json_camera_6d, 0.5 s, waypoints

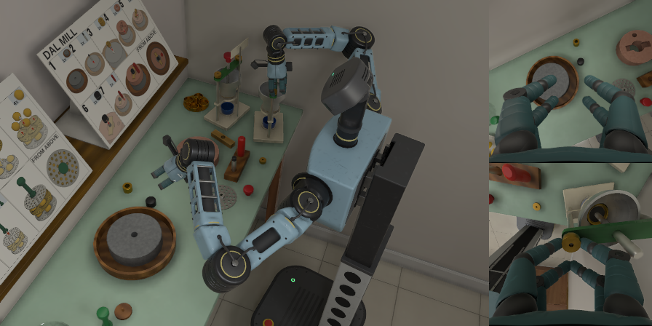R 124 -261 1783, 11 68 72, 16 -73 67, 20, tips 19 -17 130, 19 19 131, -19 4 126, -19 -5 126. L -223 39 1428, -48 30 82, 71 -42 57, 39, tips 18 27 131, 19 -28 131, -19 -27 131, -19 27 131. Base. Camera 1386, 4 -68 -73
{"right": {"position": [0.124, -0.261, 1.783], "rotation": [-0.981, -0.043, 0.188, 0.160, -0.729, 0.666], "gripper": 0.020, "thumb": [0.019, -0.017, 0.130], "index": [0.019, 0.019, 0.131], "middle": [-0.019, 0.004, 0.126], "ring": [-0.019, -0.005, 0.126]}, "left": {"position": [-0.223, 0.039, 1.428], "rotation": [-0.519, -0.855, 0.007, 0.706, -0.424, 0.567], "gripper": 0.039, "thumb": [0.018, 0.027, 0.131], "index": [0.019, -0.028, 0.131], "middle": [-0.019, -0.027, 0.131], "ring": [-0.019, 0.027, 0.131]}, "base": [0.000, 0.000, 0.000]}

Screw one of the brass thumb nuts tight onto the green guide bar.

{"right": {"position": [0.105, -0.251, 1.773], "rotation": [-0.044, -0.623, 0.781, 0.999, -0.004, 0.053], "gripper": 0.005, "thumb": [0.019, 0.014, 0.112], "index": [0.019, -0.028, 0.096], "middle": [-0.019, -0.027, 0.100], "ring": [-0.019, 0.028, 0.099]}, "left": {"position": [-0.223, 0.039, 1.428], "rotation": [-0.520, -0.854, 0.007, 0.706, -0.425, 0.566], "gripper": 0.039, "thumb": [0.018, 0.027, 0.131], "index": [0.019, -0.028, 0.131], "middle": [-0.019, -0.027, 0.131], "ring": [-0.019, 0.027, 0.131]}, "base": [0.000, 0.000, 0.000]}
